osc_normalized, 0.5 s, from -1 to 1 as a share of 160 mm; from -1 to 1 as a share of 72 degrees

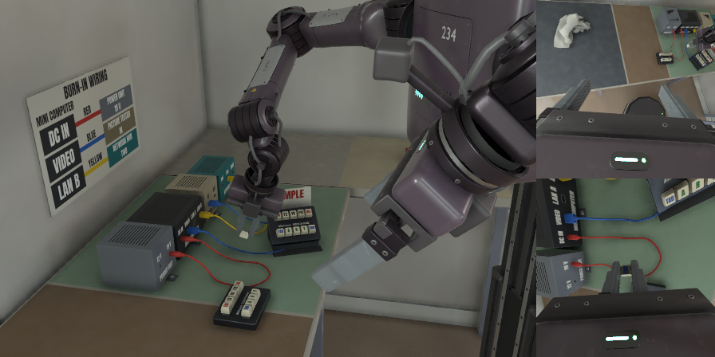R 387 -309 117, 21 -32 -92, -91 29 -31, 16. L 363 328 450, 44 -52 -73, -63 -76 16, 110. Base. Camera 506 729 687, -15 -90 -40, -98 18 -3

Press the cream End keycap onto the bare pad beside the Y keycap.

[-0.015, 0.397, -0.106, -0.101, 0.204, -0.078, 1.00, -0.002, 0.004, 0.000, 0.000, 0.000, 0.000, -1.00, 0.000, 0.000, 0.000]
